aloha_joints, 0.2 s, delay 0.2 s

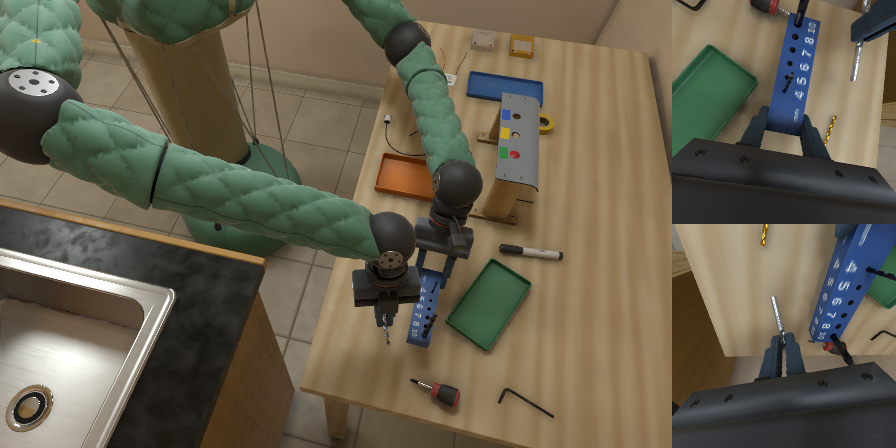R joints 95 29 -117 75 -95 64 -91, 979 -213 95, 21 -13 -97, 63 78 3, 7. L joints 54 12 -51 70 -124 71 -18, 975 -72 61, 27 -45 -85, -85 -52 1, 42. Torso joints 743. Camera 1144 -480 895, -40 36 -84, 68 74 -1
[0.942, 0.214, -0.890, 1.230, -2.170, 1.234, -0.313, 0.38, 1.655, 0.502, -2.050, 1.314, -1.654, 1.112, -1.584, 0.07, 0.743]

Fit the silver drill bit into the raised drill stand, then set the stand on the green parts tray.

[0.964, 0.232, -0.863, 1.202, -2.041, 1.288, -0.550, 0.29, 1.761, 0.480, -2.160, 1.533, -1.994, 1.134, -1.258, 0.00, 0.743]
